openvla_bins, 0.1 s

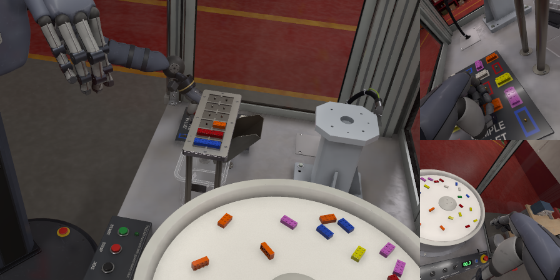R -176 -106 664, -5 78 62, 68 49 -55, 96, tips 15 -12 123, 21 106 124, 4 106 125, -13 107 122, -28 104 102. L -28 -38 1621, -7 89 45, -99 -12 9, 0, tips 18 -39 105, 19 -56 107, 6 -43 74, -10 -40 66, -21 -39 60. Base. Camera 1721, 6 -78 -62

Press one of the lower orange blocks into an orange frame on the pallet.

128 128 128 128 128 128 255 128 128 128 128 128 128 128 128 128 128 128 128 128 128 128 128 128 128 128 128 128 4 128 128 128 128 128 128 128 128 128 128 128 128 128 128 128 128 128 128
